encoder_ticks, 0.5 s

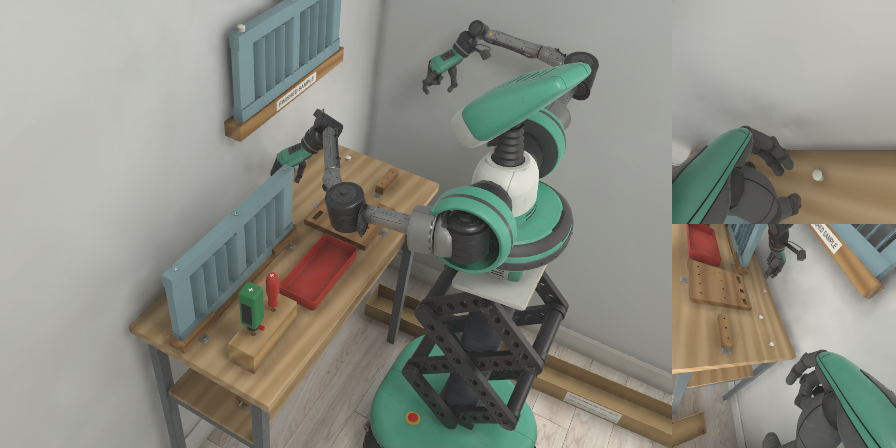R joints 48 109 -39 97 -46 68 123, 402 -479 228, 1 -1 -100, 70 71 0, 41, tips 16 9 116, 15 85 118, 6 43 74, -9 40 66, -21 39 59. L joints 87 8 -81 66 40 -93 90, 635 25 99, -1 0 -100, -82 -58 1, 28, tips 15 -26 125, 24 -68 125, 6 -69 125, -10 -40 66, -21 -39 60. Torso joints 238. Base. Camera -174 1272 1291, 34 -65 -68, -86 -50 6
2593,3291,1601,3152,1530,2822,3449,41,16,9,116,15,85,118,6,43,74,-9,40,66,-21,39,59,3036,2142,1130,2798,2508,987,3067,28,15,-26,125,24,-68,125,6,-69,125,-10,-40,66,-21,-39,60,238,0,0,2048

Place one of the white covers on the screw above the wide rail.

2594,3292,1603,3152,1531,2824,3450,40,15,9,116,15,85,118,6,43,74,-9,41,66,-21,39,59,3004,2001,1114,2516,2475,1063,3101,28,15,-26,124,24,-68,125,6,-68,125,-10,-40,66,-21,-39,60,237,0,0,2048
